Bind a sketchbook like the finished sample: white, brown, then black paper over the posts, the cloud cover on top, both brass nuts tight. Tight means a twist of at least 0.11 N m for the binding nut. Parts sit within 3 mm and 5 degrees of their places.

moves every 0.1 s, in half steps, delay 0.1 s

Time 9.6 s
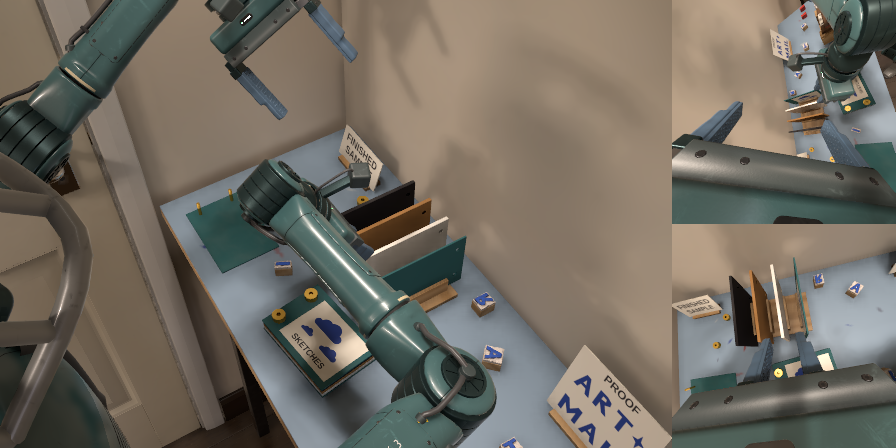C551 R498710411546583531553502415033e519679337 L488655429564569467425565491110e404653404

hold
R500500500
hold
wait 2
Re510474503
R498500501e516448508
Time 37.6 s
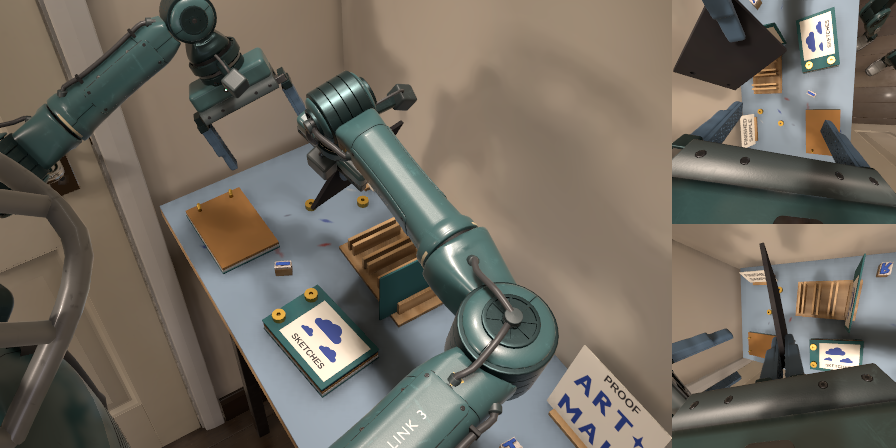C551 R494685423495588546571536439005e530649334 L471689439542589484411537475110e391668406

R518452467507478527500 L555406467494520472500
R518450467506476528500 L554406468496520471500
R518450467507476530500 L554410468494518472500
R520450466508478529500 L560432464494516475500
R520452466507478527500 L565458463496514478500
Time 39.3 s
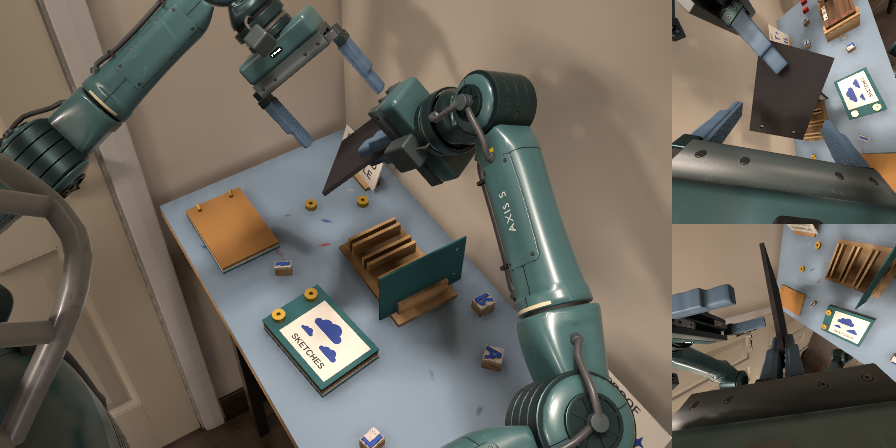C551 R502664409446571544564569468005e543655316 L497665424563570467424564491110e408658401

L529530486
L525528487
L517520490
L511512495
hold
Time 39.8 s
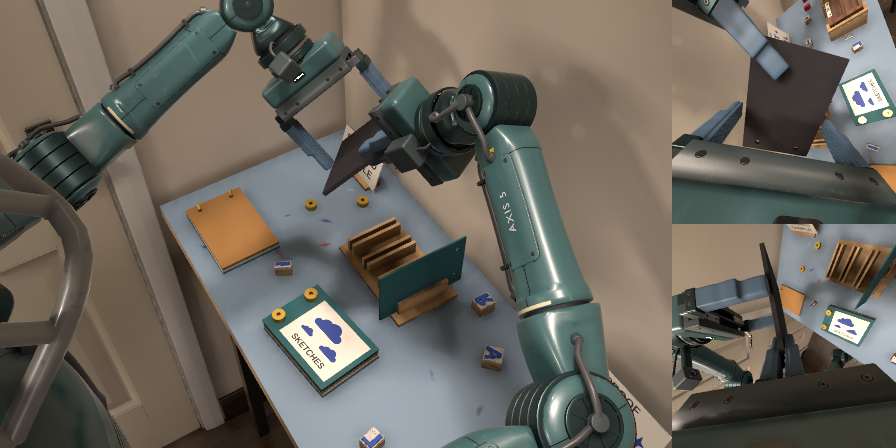C551 R502664409446571544564569468005e543655316 L503671421563570467424564491110e411661399

hold
L500500500500500500488
hold
hold
hold
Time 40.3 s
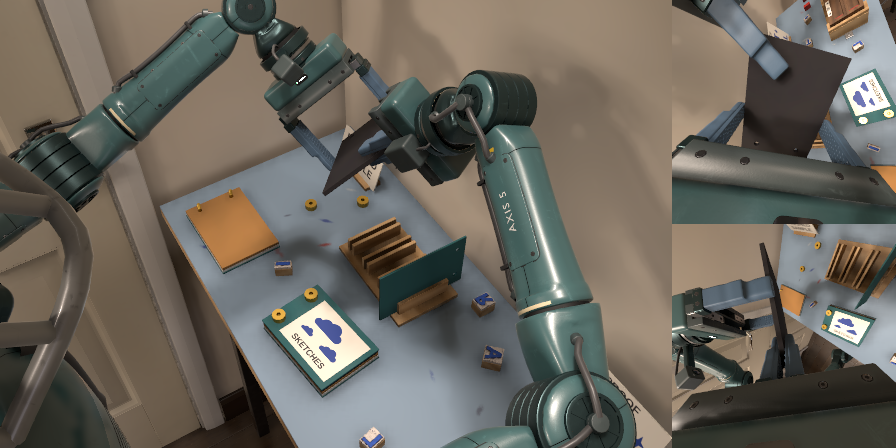C551 R502664409446571544564569468005e543655316 L503672421563570467424564491103e411661399

hold
L500498500500500500494
hold
hold
hold
R500500500500500500521
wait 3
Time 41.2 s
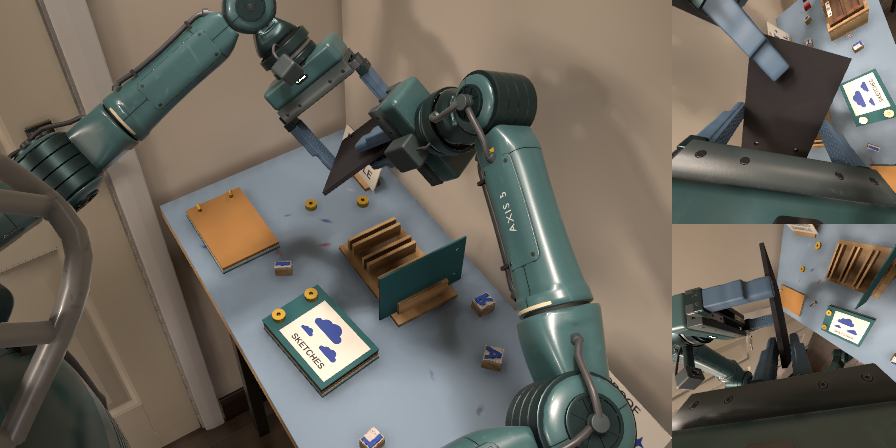C551 R502664409446571545564569468022e543655316 L503672421563570467424564491102e412661399

hold
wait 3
R506494495500500500503
R515480487
R528470477499502498504 L491508504501498504500
R536470469499506491500 L475522510503492510500e479508512
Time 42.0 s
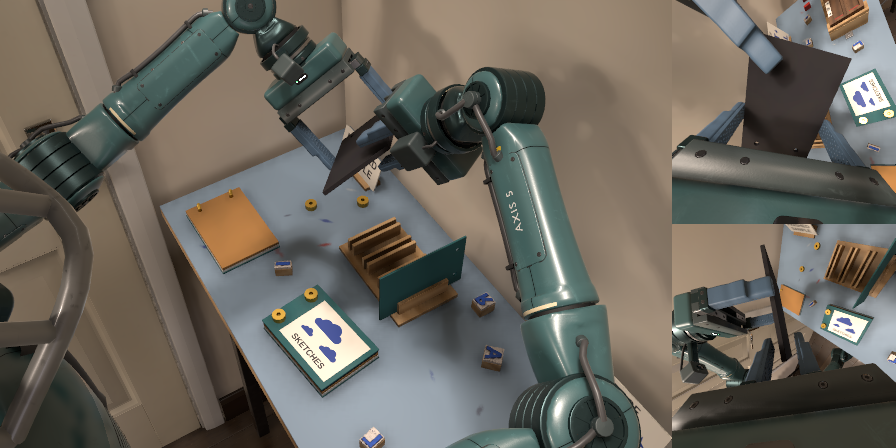C551 R504662407446571545564569467033e543654315 L503672421563570467424564491102e412661399

R529494472495514484500 L456540522503486518500
R511530485492520476500 L439556532503482525500
R496558498492522471500 L428566537504480529500
R491570504493522470500 L425568540505480531500
R490572503493524470500 L425568537506480532500
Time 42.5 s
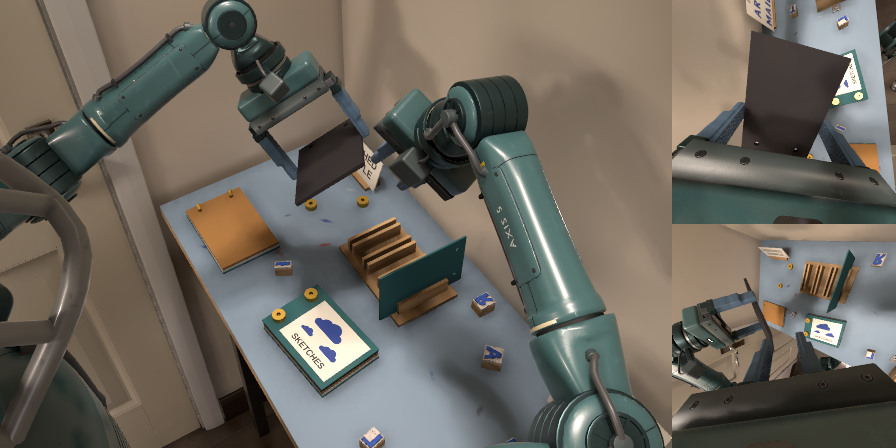C551 R508667403467582547570555454033e546650310 L489685428552583478414548481102e403666402

R490570500494524472500 L424566535506480532500
R490568500493522473500 L424566535507478530500
R490568500492522471500 L423566536507478530500
R490568500492524471500e483498535 L425566537505478531500
R490566500493524470500e481498541 L424566535505478531500
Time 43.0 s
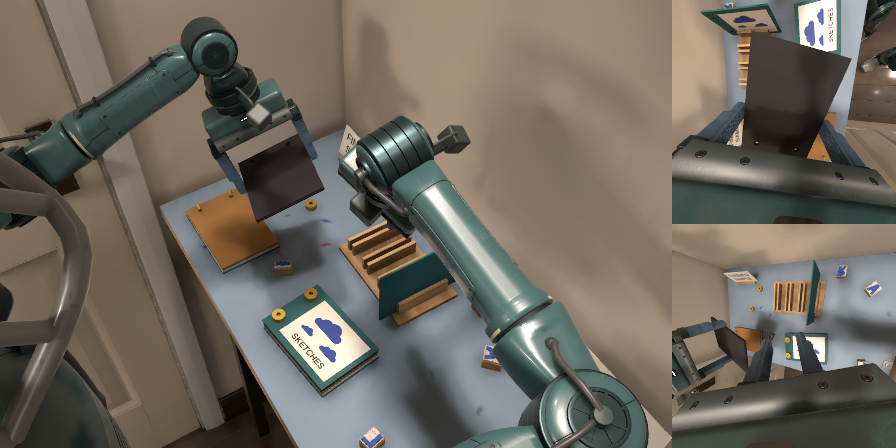C551 R506685403499589546570533437033e544651313 L469703438529595492409525466102e393671405

R492566499493524470500 L424566535505480531500
R489566498493524470500 L426566534505480531500
R489566498492524471500 L435572530504482526500
R489566498492522471500 L452580522504486519500
R490558497494520475500 L469584515502492513500
